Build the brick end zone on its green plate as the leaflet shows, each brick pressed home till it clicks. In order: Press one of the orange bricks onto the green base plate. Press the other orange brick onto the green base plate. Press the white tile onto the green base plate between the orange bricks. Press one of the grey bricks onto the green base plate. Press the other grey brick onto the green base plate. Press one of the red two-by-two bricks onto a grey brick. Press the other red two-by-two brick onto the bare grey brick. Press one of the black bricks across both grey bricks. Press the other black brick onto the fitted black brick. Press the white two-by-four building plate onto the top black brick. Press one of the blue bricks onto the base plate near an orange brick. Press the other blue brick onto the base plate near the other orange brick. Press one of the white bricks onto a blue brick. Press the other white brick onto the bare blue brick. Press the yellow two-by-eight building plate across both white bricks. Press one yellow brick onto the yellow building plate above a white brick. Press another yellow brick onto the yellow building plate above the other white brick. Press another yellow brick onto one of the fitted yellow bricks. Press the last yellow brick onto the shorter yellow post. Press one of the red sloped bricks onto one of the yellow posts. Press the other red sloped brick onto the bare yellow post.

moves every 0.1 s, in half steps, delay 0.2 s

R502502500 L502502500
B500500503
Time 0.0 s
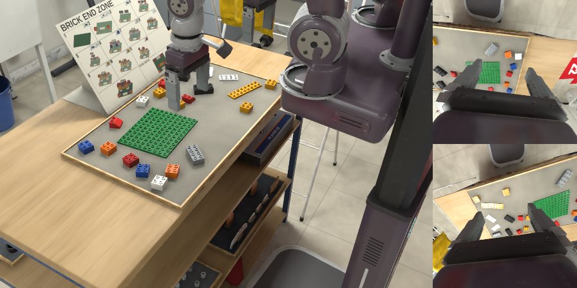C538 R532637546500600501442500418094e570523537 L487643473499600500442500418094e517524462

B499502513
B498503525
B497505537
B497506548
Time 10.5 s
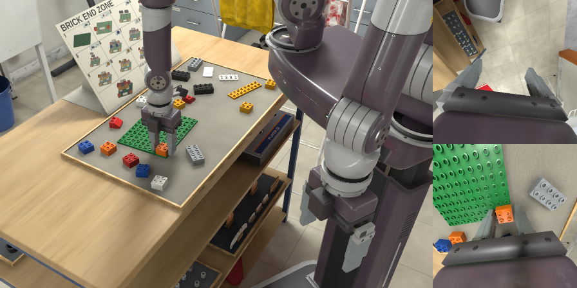C538 R467698495500600500591500458046e479574495 L547642368500600499549500413094e570524391

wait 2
R496474502
R486450501500502500497
R450452502500506500500
R413466506498510500500
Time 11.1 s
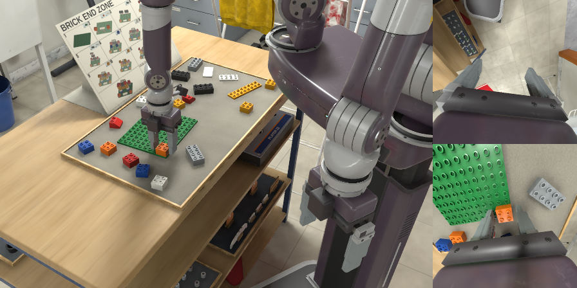C538 R466696495500600500591500458046e480571495 L547643368500600499549500413094e569524391

R393484507498516498500
R389498506500518500500
R399510505500514502500
R414516504500510502500
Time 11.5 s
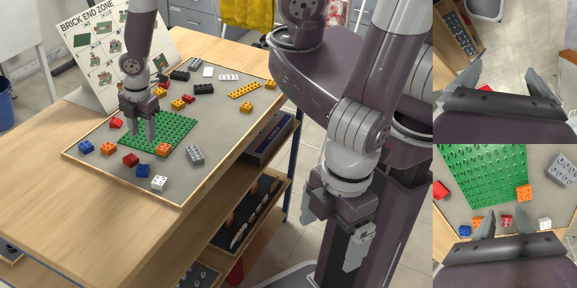C538 R450688496501600500587499451043e478568496 L547642368499600499549500413094e570524391

R438522504500508502500
R462526503
R482518503500502502500
hold
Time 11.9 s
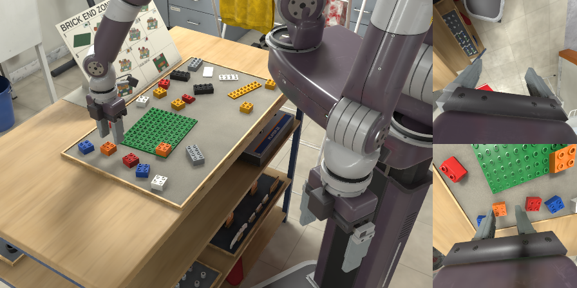C538 R430691497501600500582499443043e472582497 L547643368499600499549500413094e570524391

R502502500
hold
R502504500
R500514502
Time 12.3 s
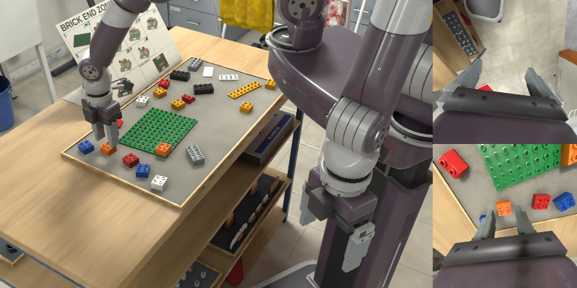C538 R429693497500600500582500442043e472583497 L547643368500600499549500413094e569524391

R500524502
R502528502
R500524502500500500497
R502518500
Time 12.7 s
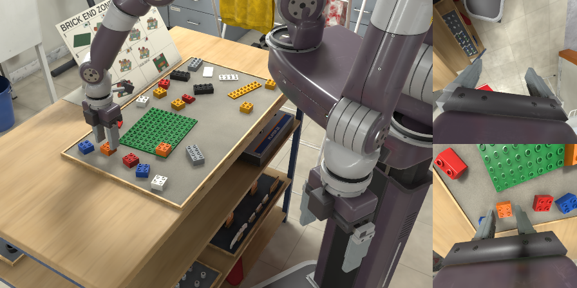C538 R428696497500600500582500442043e472585497 L547643368500600499549500413094e570524391

R502510500500500502497
hold
R500500500500500500497
R500500500
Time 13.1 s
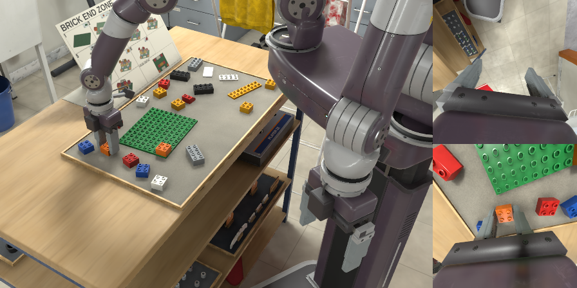C538 R428699497500600500582500442037e471589497 L547643368500600499549500413094e570524391

R502502500500500500497
hold
R502500500500500500497
hold
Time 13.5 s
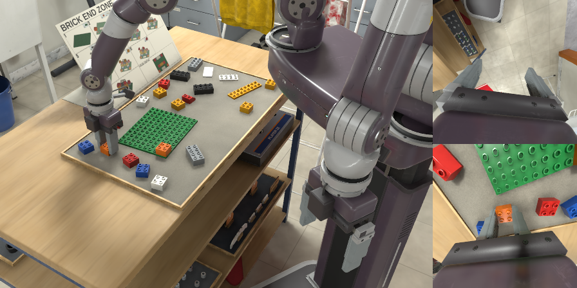C538 R428699497500600500582500442031e471589497 L547643368500600499549500413094e569524391

hold
R506474502500502500490
R515450509500508500490
R546450527502526500490
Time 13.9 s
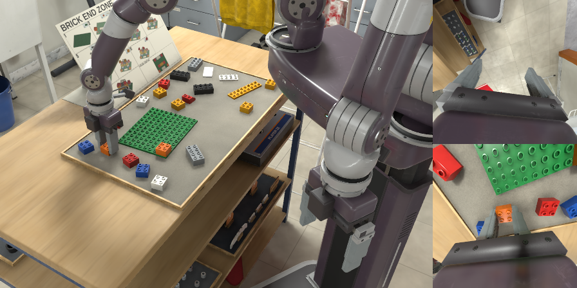C538 R428699497500600500582500442031e471589497 L547643368500600499549500413094e569524391

R579466546502546500500
R592478555500560500500
R594488555500566498500
R591494552500570496500
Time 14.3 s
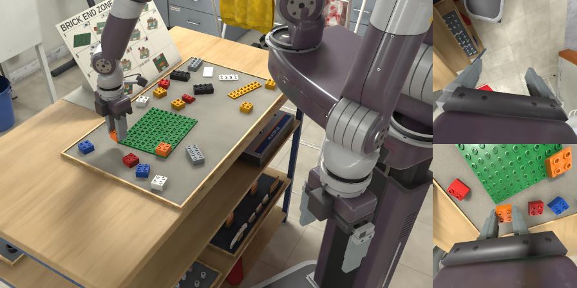C538 R438690503499600500569501428030e475575501 L547643368500600500549500413094e569524391

R587498550500572498500
R587502548500570498500
R589506550500570498500
R593512553502568498500
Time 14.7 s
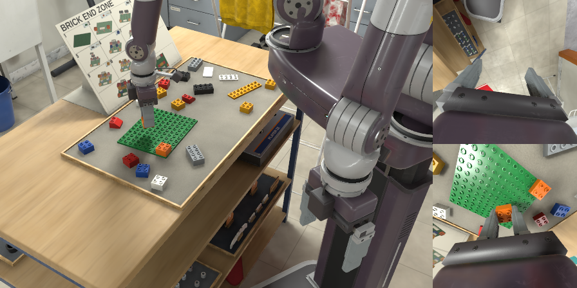C538 R457688514499600500524500403030e481566510 L547643368500600500549500413094e569524391

R594518555502564498500
R579522544500550500500
R558524532500532500500e538522533 Le498500500
R533524518500518500500e535524515 Le496500500
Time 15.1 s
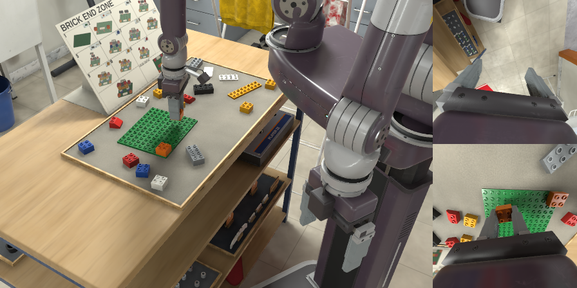C538 R477690526500600500473500404030e487565522 L547643368500600500549500413094e569524391

R516520507e518520503 Le496500500
R506512502e504512502
Re500504502
R500502500
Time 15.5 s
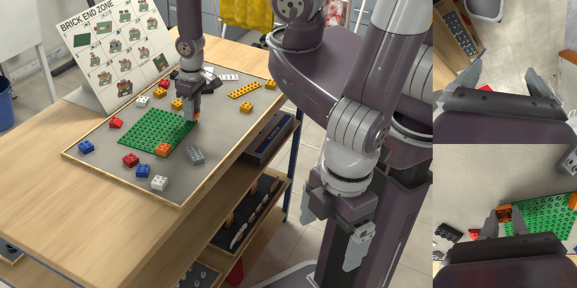C538 R485695530500600500458500409030e493570527 L547642368500600499549500413094e569524390

hold
hold
hold
R498502500
R496504500e486502503 Le502500500
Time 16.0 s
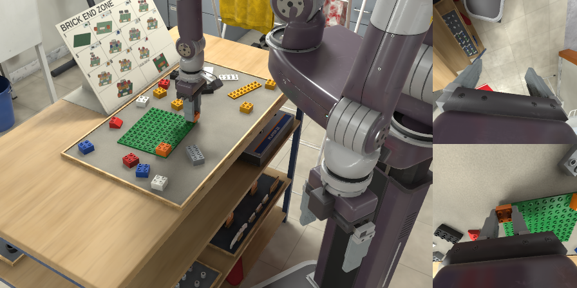C538 R485696531500600500458500409030e493570527 L547643368499600499549500413094e569524390

R496506500e486504505
R496508500e490506503
R496508502e492508503
R498512502e492510503
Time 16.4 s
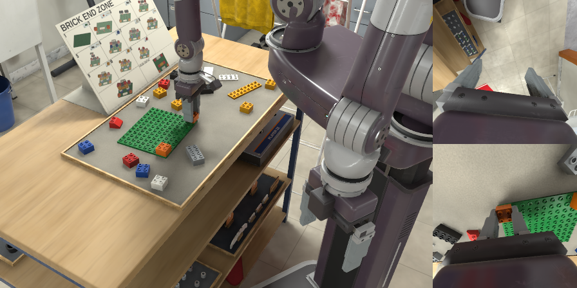C538 R484696531500600500458500409030e491571527 L547643368499600499549500413094e569524390

R498512502e490510505 Le502500500
R502514500e490510503
R502518500e492516503
R502520500e492516503
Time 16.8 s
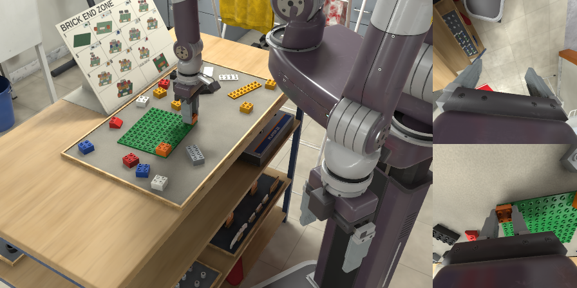C538 R484698531500600500458500409030e489572528 L547643368499600499549500413094e569524390

Re492516501
hold
R502510500
R502504500
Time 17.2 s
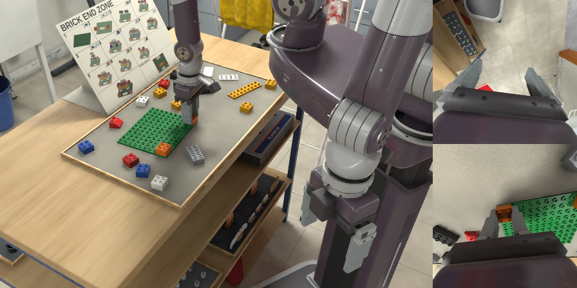C538 R484698531499600500458500409030e488573529 L547643367499600500549500413094e569524390

R502502500
hold
hold
R502502500500500498516
